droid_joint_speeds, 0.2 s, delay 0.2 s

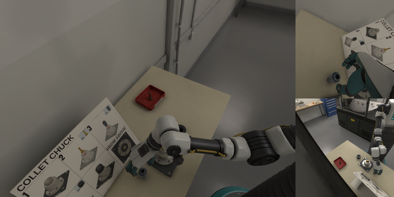R joints 40 -1 69 16 -73 -27, 644 -178 100, 4 0 -100, 89 45 4, 53, tips 15 13 124, 24 81 125, 6 81 126, -10 41 66, -22 39 59. Torso joints 431. Base. Camera 606 73 815, 1 -65 -76, -100 3 -3

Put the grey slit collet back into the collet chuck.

[0.00, 0.00, 0.00, 0.00, 0.00, 0.00, 0.45, 0.000, 0.000, 0.000, 0.000, 0.000, 0.000, 0.000, 0.000, 0.000, 0.000, 0.000, 0.000, 0.000, 0.000, 0.000, 0.000, 0.000, 0.000, 0.00]
